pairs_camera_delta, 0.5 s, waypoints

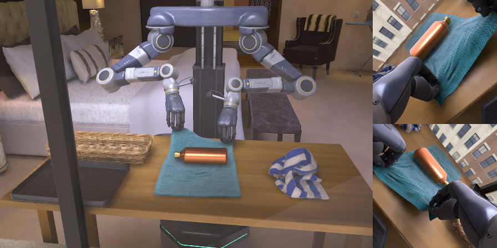R -30 10 1447, 1 93 37, 24 35 -90, 0, tips 14 41 125, 21 56 126, 2 55 127, -13 47 121, -28 49 109. L 155 68 1446, 0 94 35, 33 -33 88, 0, tips 13 -37 122, 18 -44 123, 3 -50 126, -13 -47 121, -28 -49 109. Base. Camera 617, -1 -93 -36

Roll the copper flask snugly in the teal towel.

R: position x=+0 y=+0 z=+0 thumb thumb_x=+3 thumb_y=+23 thumb_z=-9 index index_x=-1 index_y=-13 index_z=-5 middle middle_x=+2 middle_y=-11 middle_z=-5 ring ring_x=+0 ring_y=+0 ring_z=+0 little little_x=+0 little_y=+0 little_z=+0 | L: position x=+2 y=-16 z=-9 rotation rx=+1.1 ry=+1.7 rz=+0.3 thumb thumb_x=+4 thumb_y=-13 thumb_z=-5 index index_x=+1 index_y=+8 index_z=-4 middle middle_x=+2 middle_y=+7 middle_z=-3 ring ring_x=+0 ring_y=+0 ring_z=+0 little little_x=+0 little_y=+0 little_z=+0
